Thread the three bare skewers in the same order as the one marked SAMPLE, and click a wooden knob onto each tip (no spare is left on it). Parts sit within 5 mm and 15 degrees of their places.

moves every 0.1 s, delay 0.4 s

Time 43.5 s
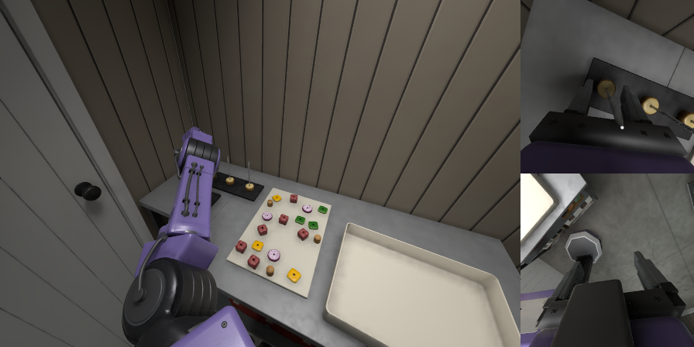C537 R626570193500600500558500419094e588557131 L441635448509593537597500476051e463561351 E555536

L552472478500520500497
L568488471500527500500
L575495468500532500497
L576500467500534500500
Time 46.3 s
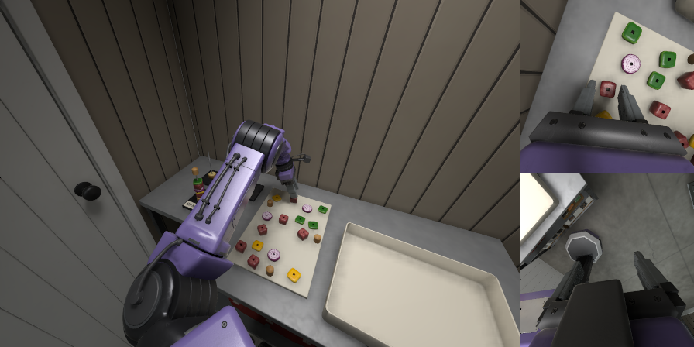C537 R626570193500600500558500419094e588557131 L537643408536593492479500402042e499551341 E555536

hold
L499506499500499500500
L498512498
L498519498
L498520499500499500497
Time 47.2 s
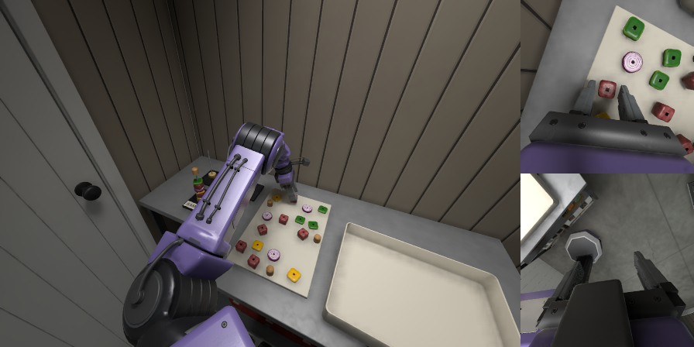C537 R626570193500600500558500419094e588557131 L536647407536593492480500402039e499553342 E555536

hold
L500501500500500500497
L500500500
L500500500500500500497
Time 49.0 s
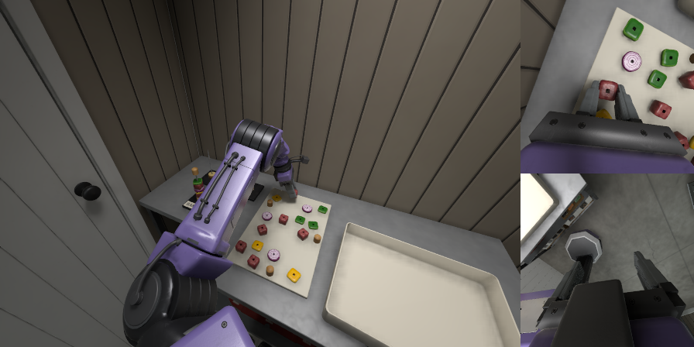C537 R626570193500600500558500419094e588557131 L534639408536593493482500402030e496546340 E555536

L439446523499493500500e466489502
L434456524499493500500e464497507
L432468525499493500500
L438483523500494500500
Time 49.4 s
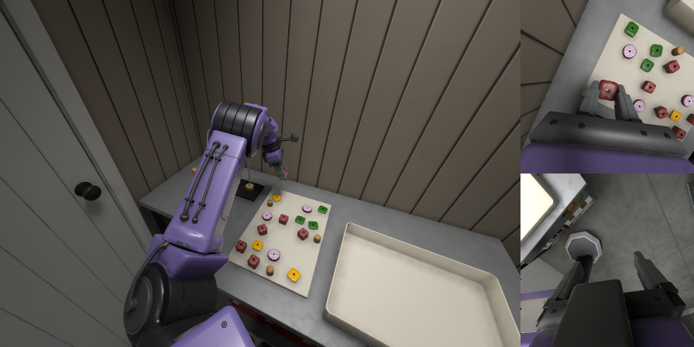C537 R626570193500600500558500419094e588557131 L520618413537593496488500401030e487538338 E555536

L448496520
L464508513
L478514508
L489513504
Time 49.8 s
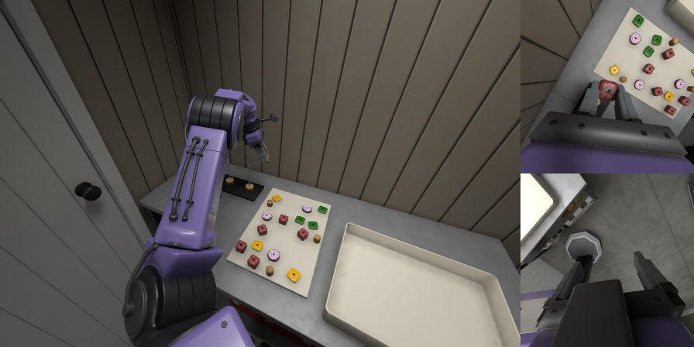C537 R626570193500600500558500419094e588557131 L500605421538593498495500400030e476538340 E555536

hold
hold
hold
hold
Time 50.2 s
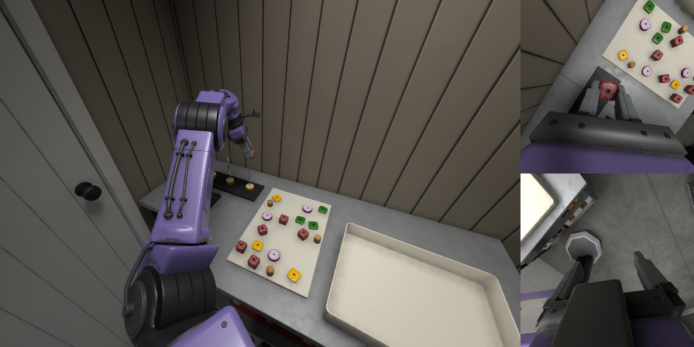C537 R626570193500600500558500419094e589557131 L489607425538593499498500400030e472542343 E555536

L500503500
L499506500
L499511500
L499516499
L500527499
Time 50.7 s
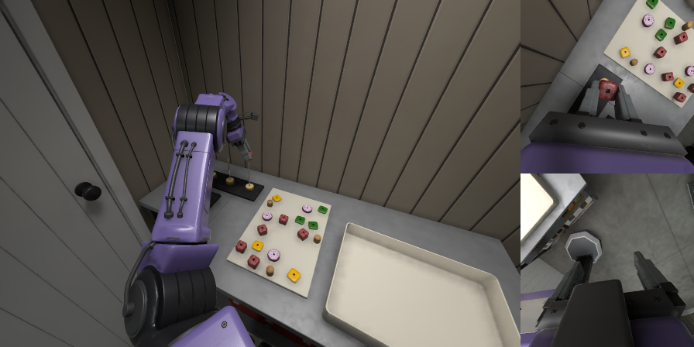C537 R626570193500600500558500419094e588557131 L488608425538593499498500400030e472542343 E555536

L500538499
L500550500
L500558501
L500563500
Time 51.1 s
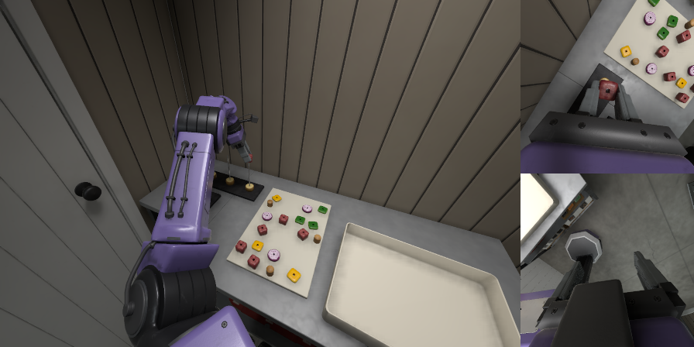C537 R626570193500600500558500419094e589557131 L488613425538593499498500400030e472543344 E555536

L500563500e506529513
L500552500
L499538500
L500522500
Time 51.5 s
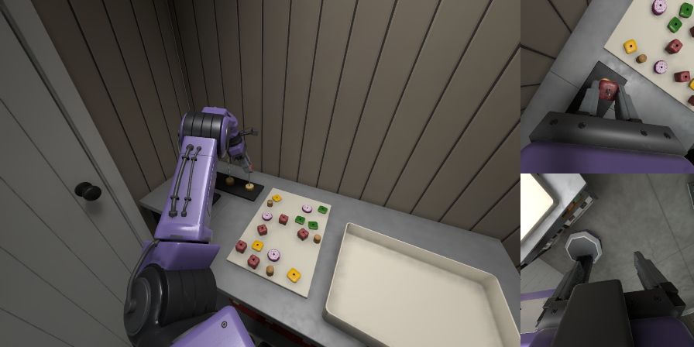C537 R626570193500600500558500419094e588557131 L488629425537593499497500400030e472549347 E555536

L499510499500499500511
hold
hold
L500500500
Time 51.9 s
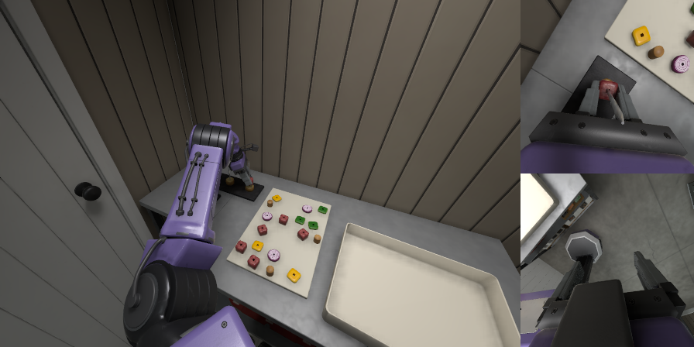C537 R626570193500600500558500419094e588557131 L488643425538593499497500400030e474556350 E555536

hold
hold
hold
L500488500
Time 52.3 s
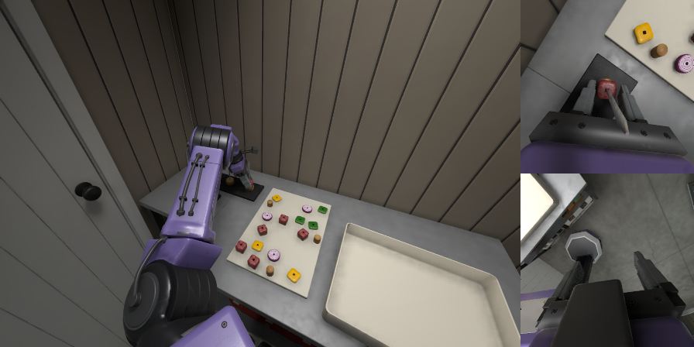C537 R626570193500600500558500419094e588557131 L488644425538593499498500400041e474556350 E555536

L500475500
L500453500
L500436499
L500424499
L501422498
L504434493500501500500
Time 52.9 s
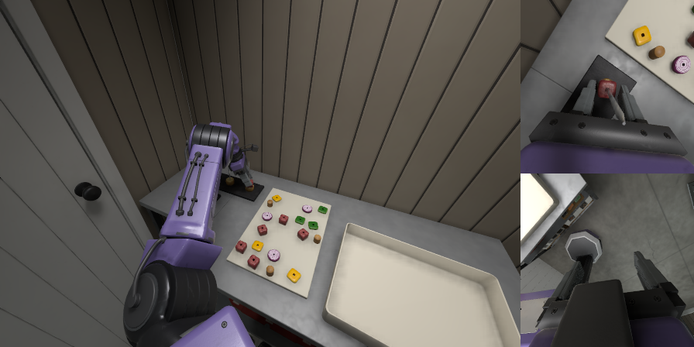C537 R626570193500600500558500419094e589557131 L488638425538593499498500400041e473553349 E555536

L510454486500503500500
L521482472500507500500e513472480
L531506459500512500500
L540524447500517500500
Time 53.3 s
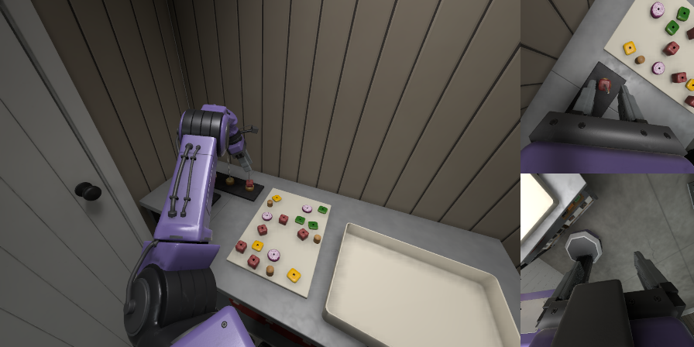C537 R626570193500600500558500419094e589557131 L488616425538593500498500400041e472543344 E555536

L545533440500520501500
L547537437500522501500
L547539436500523500500
L547539436499523500500
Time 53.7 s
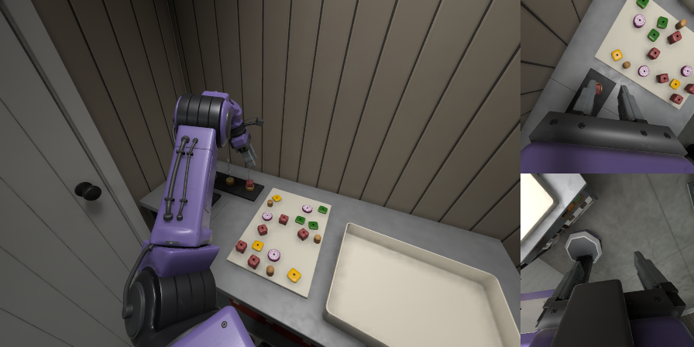C537 R626570193500600500558500419094e589557131 L496613415537593496489500401041e477535337 E555536

L546538438499521500500e525494486
L539533446499517500500
L531530457500512500500
L521527470
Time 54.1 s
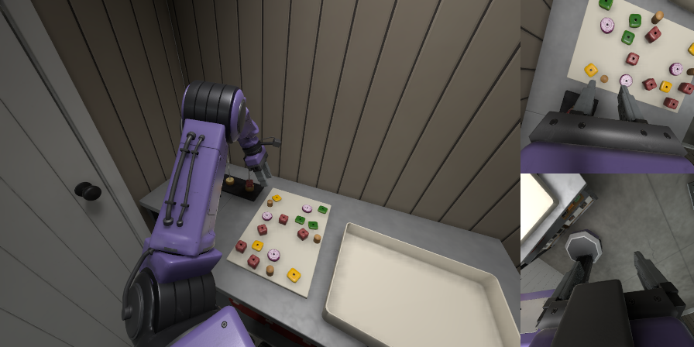C537 R626570193500600500558500419094e588557131 L510624396535593488466501406041e483529331 E555536

L513527481
L507527490
L503526495
L502519498
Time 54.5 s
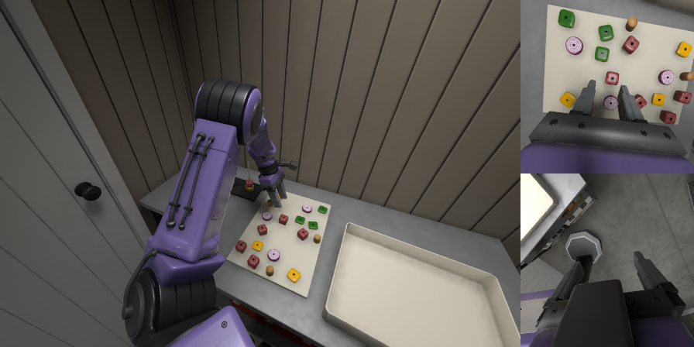C537 R626570193500600500558500419094e588557131 L522635381533593482452500412041e490529329 E555536

hold
L500504500
L499501500500500500500
hold
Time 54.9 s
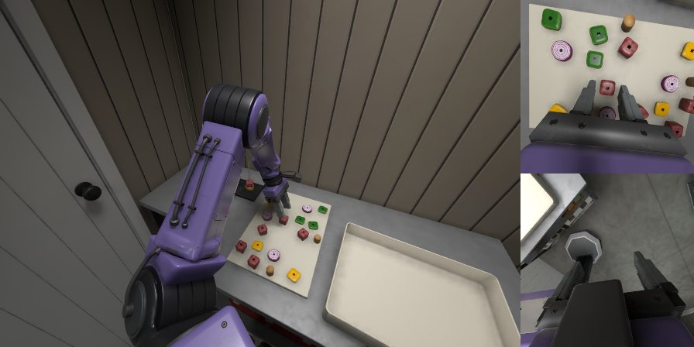C537 R626570193500600500558500419094e588557131 L523642379533593482451500413041e491532331 E555536

hold
L500506500500497500500
L499513500500495500500
L499519499500495500500
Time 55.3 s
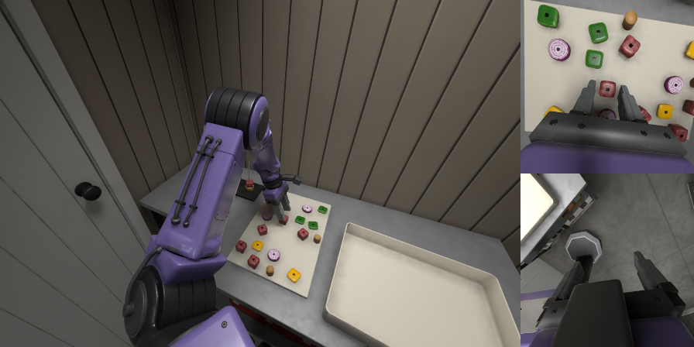C537 R626570193500600500558500419094e588557131 L523643379533593482451500413041e491532331 E555536

L499520500500496500497
L500517500
L500512500500499500497
hold
L500502500500500500497
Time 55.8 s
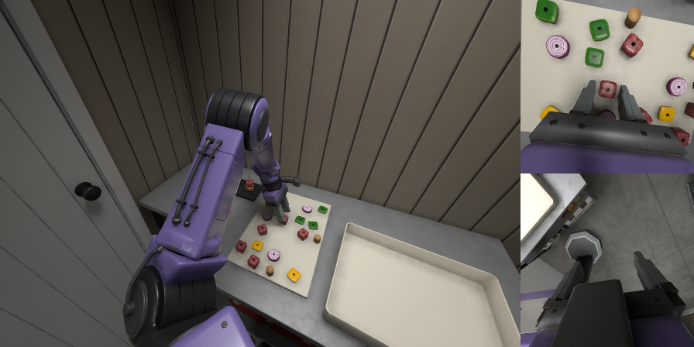C537 R626570193500600500558500419094e588557131 L523647379533593483455500411040e492534333 E555536

hold
L500500500500500500497
hold
hold
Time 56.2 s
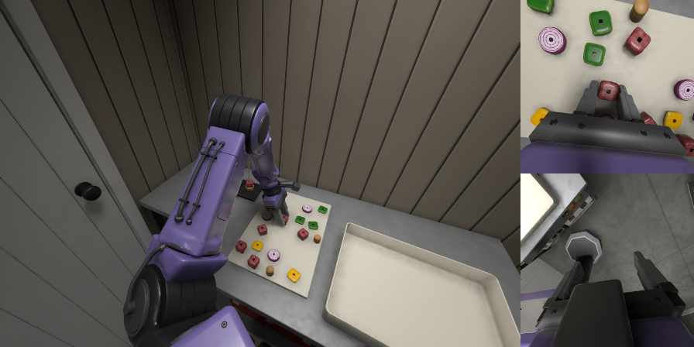C537 R626570193500600500558500419094e588557131 L523651378534593484456500410032e492536334 E555536

L500500500500500500497
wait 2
L500490500
L499478501500500500497
L494461506500497500500
L486449514500493500500e492477480
L473446527500486500500
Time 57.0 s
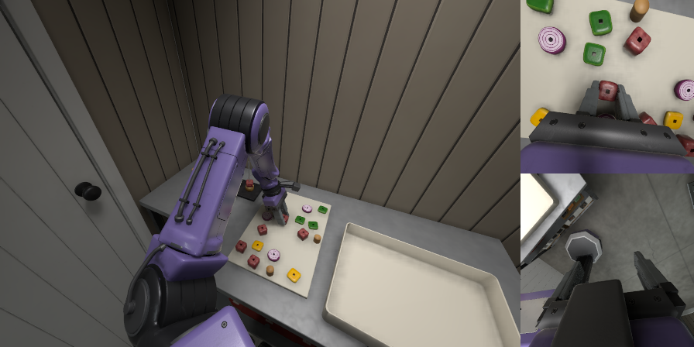C537 R626570193500600500558500419094e588557131 L523651378534593484456500410031e492536334 E555536

L461449539500480500500
L452453547499475500500
L448456552499472500500
L446457553500471500500
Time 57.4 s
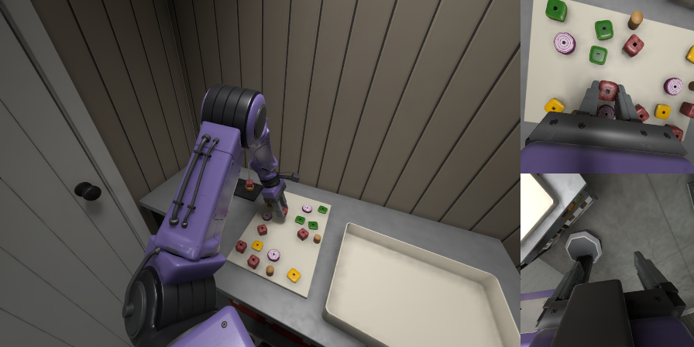C537 R626570193500600500558500419094e588557131 L520637382534593486461500408030e489529329 E555536

L446457553500470500500
L446457553500470500500
L446458553500470500500
L445462555500470500500
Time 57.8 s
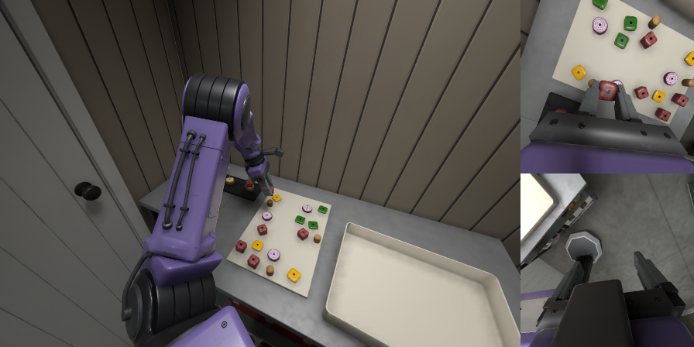C537 R626570193500600500558500419094e589557131 L505623396537593495487500401030e483527328 E555536

L444467556500470500500e483517520
L443475557500471501500
L444483556501474501500
L451493549501479501500
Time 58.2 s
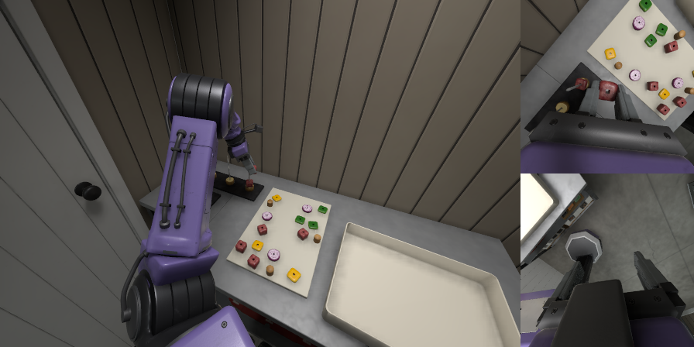C537 R626570193500600500558500419094e588557131 L489611413537593506519499402030e476528332 E555536

L460502540501484500500
L472510528
L483515518
L492513509
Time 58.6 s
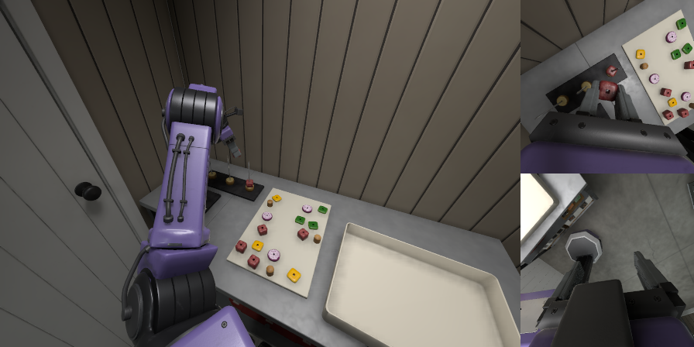C537 R626570193500600500558500419094e588557131 L472604429533593516545499411030e470537339 E555536

L497508504
hold
hold
hold
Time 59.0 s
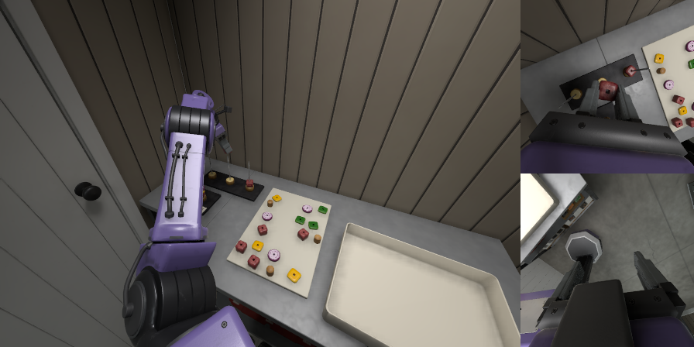C537 R626570193500600500558500419094e589557131 L465608436532593519553499415030e465545344 E555536

L500502500
L500505500
L500510499
L500516499
L500527499
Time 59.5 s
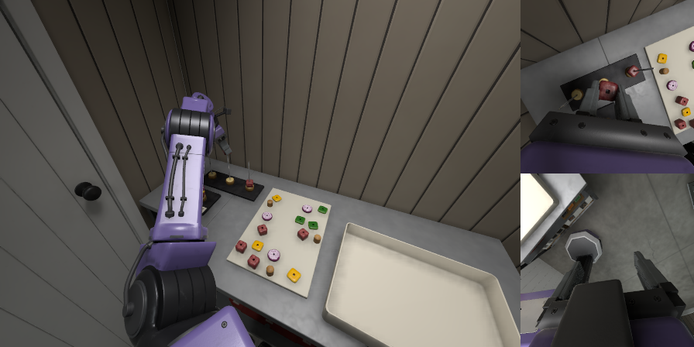C537 R626570193500600500558500419094e589557131 L464608437532593520553500415030e465545345 E555536

L500538500
L500551500
L500559500
L500564500e503527512
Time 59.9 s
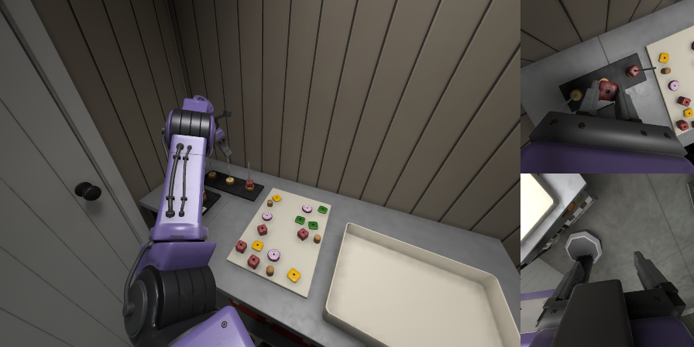C537 R626570193500600500558500419094e588557131 L464612437532593520553500415030e465546345 E555536

L499563500
L499553500
L499538500
L499521500
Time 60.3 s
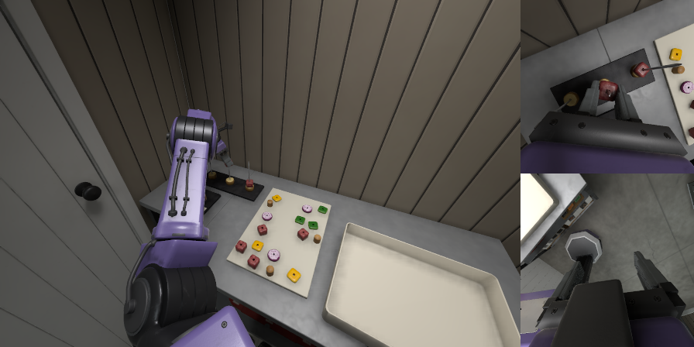C537 R626570193500600500558500419094e588557131 L465629437532593519553500415030e466552348 E555536

L499510500500499500511
L500503500
hold
hold
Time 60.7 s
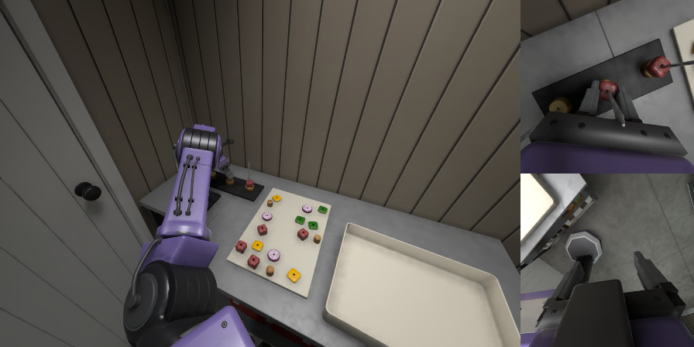C537 R626570193500600500558500419094e588557131 L464643437532593520553500415030e466559351 E555536

hold
hold
L499489499
L496476497
L484459490
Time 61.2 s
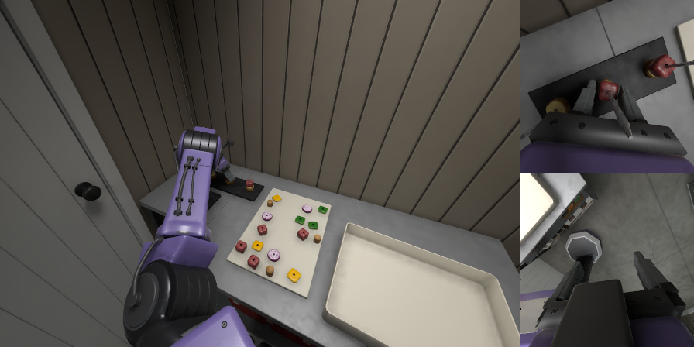C537 R626570193500600500558500419094e588557131 L464644437532593520553500415041e466560351 E555536

L473448481501501500500
L471445472501504500500
L480451465501509499500
L504467463501515498500e502461477
L530483463501520497500
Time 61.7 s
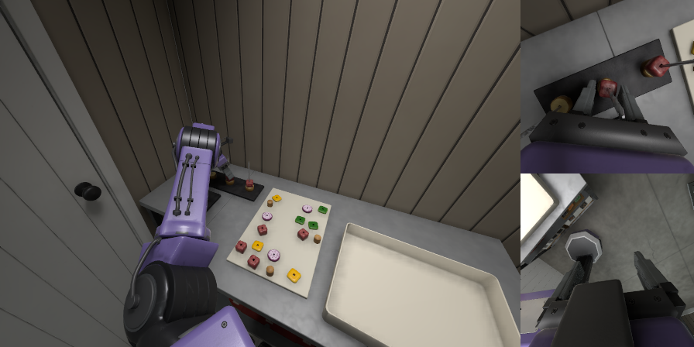C537 R626570193500600500558500419094e588557131 L462637435532593520553500415041e465552348 E555536

L554497465501526496500
L570505466501530496500
L577509466500533495500
L579510465500535495500
